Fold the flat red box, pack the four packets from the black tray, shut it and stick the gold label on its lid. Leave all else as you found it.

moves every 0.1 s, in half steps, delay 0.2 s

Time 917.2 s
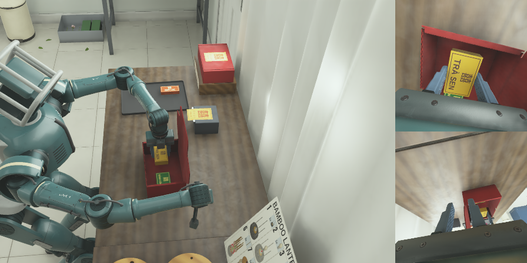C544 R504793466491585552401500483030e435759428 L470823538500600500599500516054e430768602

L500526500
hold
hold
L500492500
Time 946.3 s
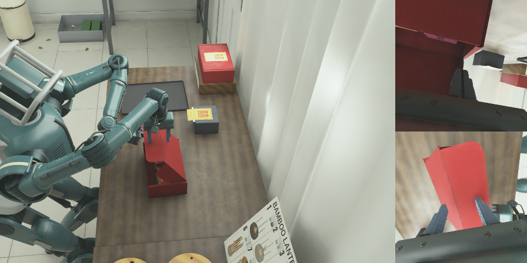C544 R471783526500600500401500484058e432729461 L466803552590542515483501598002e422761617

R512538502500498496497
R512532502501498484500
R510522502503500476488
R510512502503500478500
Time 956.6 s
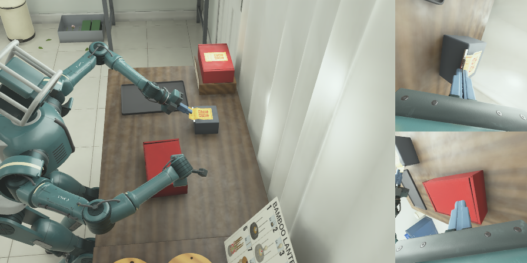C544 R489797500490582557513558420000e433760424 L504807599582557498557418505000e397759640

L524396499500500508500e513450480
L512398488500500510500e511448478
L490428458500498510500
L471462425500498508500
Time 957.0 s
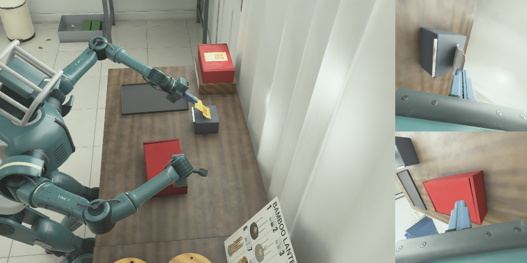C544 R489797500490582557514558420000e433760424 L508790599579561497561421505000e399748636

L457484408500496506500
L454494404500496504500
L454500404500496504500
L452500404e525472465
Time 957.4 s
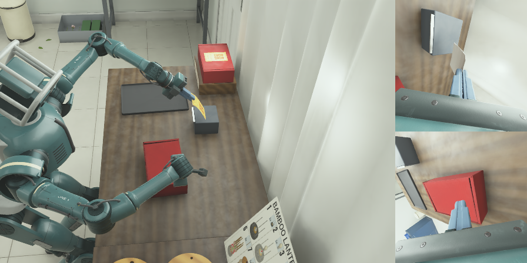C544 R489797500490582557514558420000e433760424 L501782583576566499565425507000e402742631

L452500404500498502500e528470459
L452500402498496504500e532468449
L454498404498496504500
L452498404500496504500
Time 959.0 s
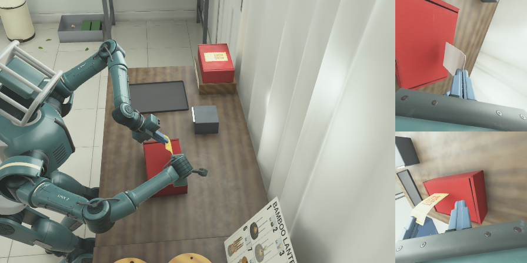C544 R489797500490582557513558420000e433759424 L478785526571570504570429512000e421730596

hold
hold
hold
L494524500
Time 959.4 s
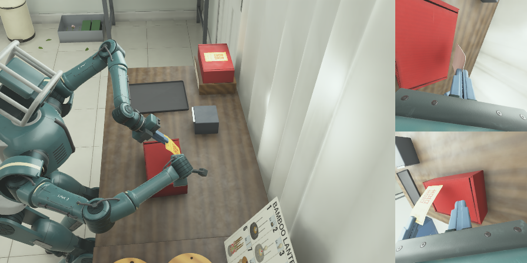C544 R489797500490582557514558420000e433759424 L478785527571570504570429512000e421730596

L490546500
L492544500
R500502506 L496530500
R499508532 L486524497
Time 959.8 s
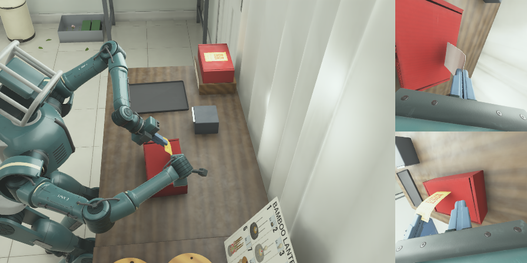C544 R489797500490582557513558420000e433759424 L477791527571570504570429512000e423732596

R500516564 L474526495
R499524590 L470528495
R498528600 L472532495
R496536594 L476534497
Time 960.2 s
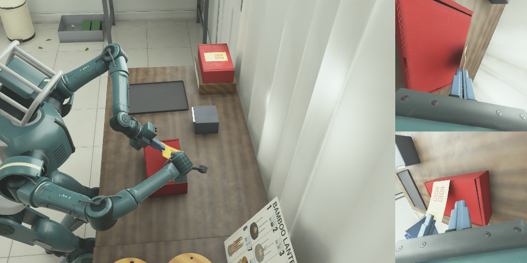C544 R489799510490582557514558420000e437760432 L473797526571570504570429512000e424734595

R495542578 L478536497
R494542558 L482538495e510510488
R494536540 L486536497
R497532520 L492522498
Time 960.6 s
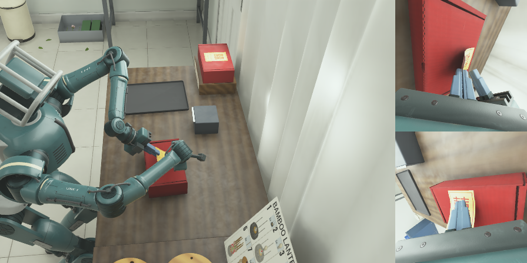C544 R488807528490582557513558419000e440764444 L468804525571570503570429512000e426737592

R498528506 L496508500500500500520
R500524500 L498496498
L498494498500502502523
L496492500
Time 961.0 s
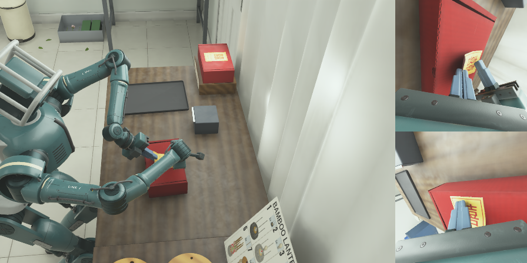C544 R487811532491581558514558420000e441766445 L466808525571570504569429512007e427738592

L492488502500500500500
L476480505
L460474512
L455474530
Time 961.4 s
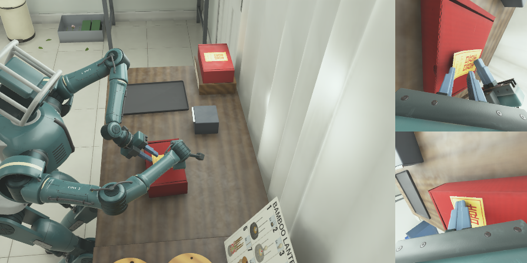C544 R487811532491581558514559420000e441766445 L464805525571570503569429512026e426736592

L464478543
L481488531
L496498512
hold
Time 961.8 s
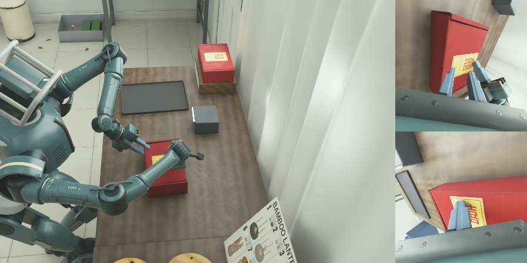C544 R487811532491581558514559420000e441766445 L455800531571570503569429512026e421733600

hold
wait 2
L504502500
hold
L504502500
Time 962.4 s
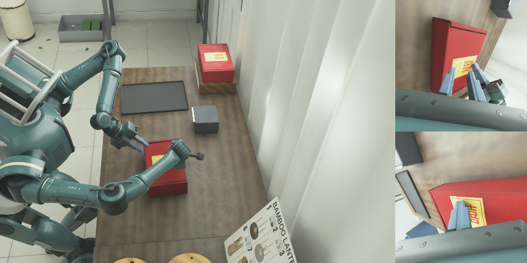C544 R487811532491581558514559420000e441766445 L455800532571570503569429512026e421733599

hold
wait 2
R498506500496498500500 L503484536500500502534e474488541
R494492500 L505464574e447484584
R484490497498498500500 L504448600498500500500e424492613
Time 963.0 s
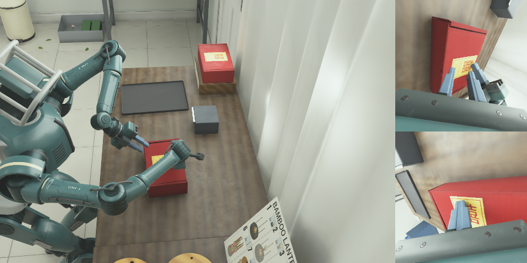C544 R487811532491581558514559420000e441766445 L455800532571570503570429511026e420732602

R476496495 L502442608e409504619
R484510495 L502444608e402514610
R494520498 L502450598
R498516500 L503458580
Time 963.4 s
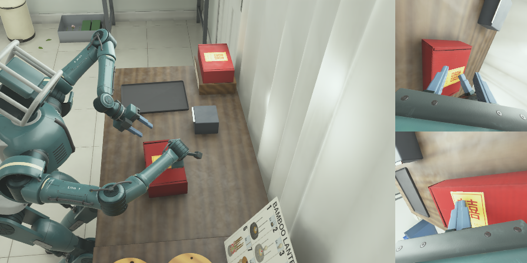C544 R484810531490582557515558420000e440765442 L456789554571570503570429512060e401732627

R498512500 L502468562
R496502500 L503486534
R490492498
R476490495
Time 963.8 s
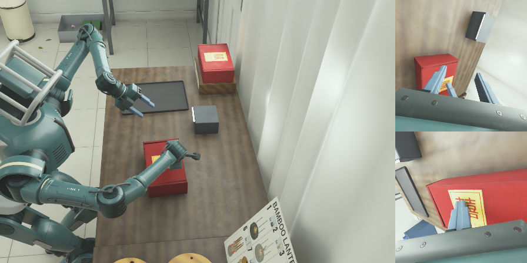C544 R483811531491581557515558420000e440765442 L456780570571570503570429512060e388738638

R466494493
R474510495e495492482
R490520498e500502496 L500500500
R500516500e500504500
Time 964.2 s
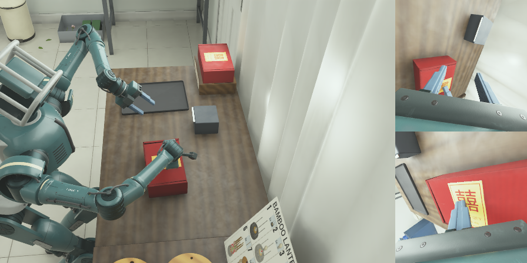C544 R478810530490582557515558420000e439763438 L457780570571570503570429512060e388738638

R500510502e502504504
R498500500
R492490500
R476488497
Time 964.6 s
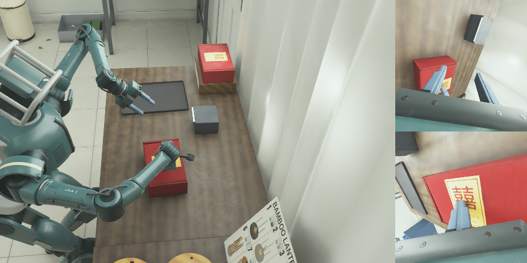C544 R478811530490582557515558420000e439763437 L457780570571570503570429512060e388737638

R466494495
R474510495
R490520498
R500516500
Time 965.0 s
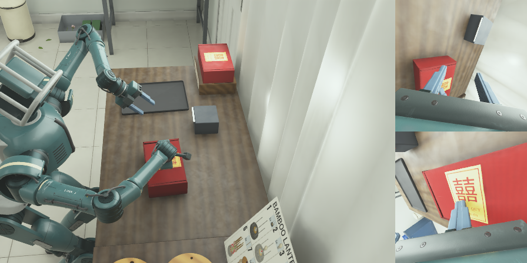C544 R473810529490582557514558420000e438762434 L457780570571570503570429512060e388737638

R500508500
R498498500
R492488500
R476486497
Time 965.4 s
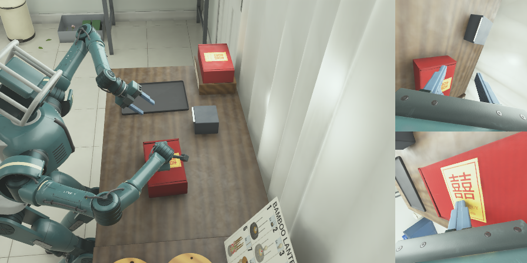C544 R472812529490582557515558420000e438763434 L457780570571570503570429512060e388737638

R466494495
R474512495
R492520498
R500516500
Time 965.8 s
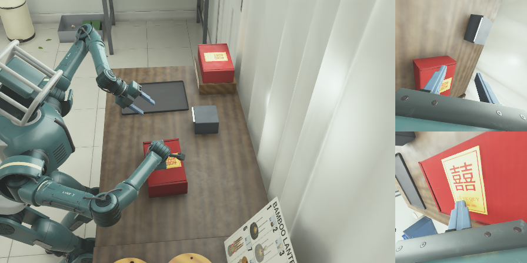C544 R467810528490582557514558419000e436762430 L457780570571570503570429512060e388737638

R500502500
R502470500
R502432492500500500540e494462496
R501408464500500500540
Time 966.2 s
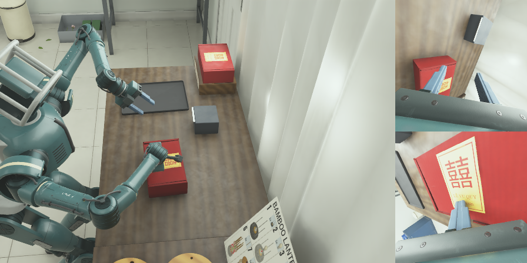C544 R466812528490582557514558419000e436762430 L457780570571570503570429512060e388737638

R503412432500500500540
R504424406500500500540
R502440394500500500540
R502448394500502502533e454486436
